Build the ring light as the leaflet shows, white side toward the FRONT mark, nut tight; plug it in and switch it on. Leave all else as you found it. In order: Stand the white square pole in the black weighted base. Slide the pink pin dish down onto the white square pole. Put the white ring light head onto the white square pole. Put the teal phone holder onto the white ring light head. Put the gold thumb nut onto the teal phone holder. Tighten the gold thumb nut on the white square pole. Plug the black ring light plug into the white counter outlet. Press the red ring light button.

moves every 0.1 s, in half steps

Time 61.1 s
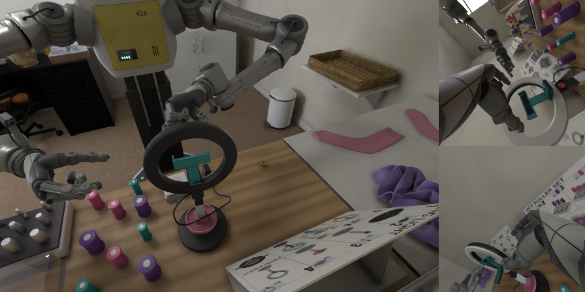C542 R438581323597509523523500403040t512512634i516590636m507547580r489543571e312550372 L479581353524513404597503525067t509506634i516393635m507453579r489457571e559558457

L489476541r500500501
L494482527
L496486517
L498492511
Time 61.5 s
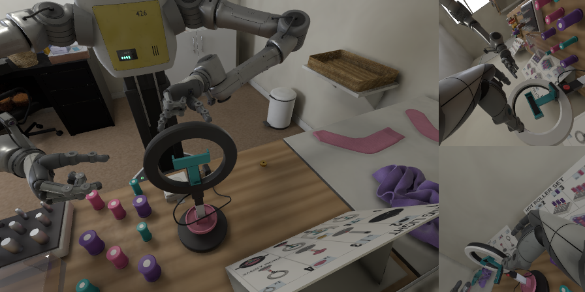C542 R438581323597509523523500403040t512512634i516590636m507547580r489543571e312550372 L477578358524513404597504525067t509506634i516393635m507453580r489457571e560555459

hold
hold
R516504506 L509512511502500501500t500499500i500501500e505500511
R533514508500498500500 L523526523506498502500t501495500i500505500
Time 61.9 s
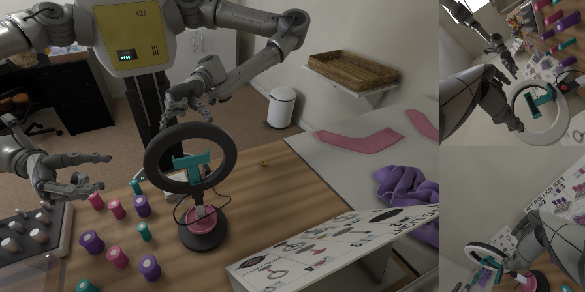C542 R440582324597509523523500403040t512512634i516590636m507547580r489543571e312551372 L479580360525514404597504525066t509505634i516393635m507453580r489457571e561554460

R548520508500496500500 L536542536509494504500t501492500i500508500
R550522507 L547556546512494503500t501490500i500510500
R542518509500498500500 L552562552512494503500t502490500i500510500
R529510507 L554564553514492504500t502489500i500510500
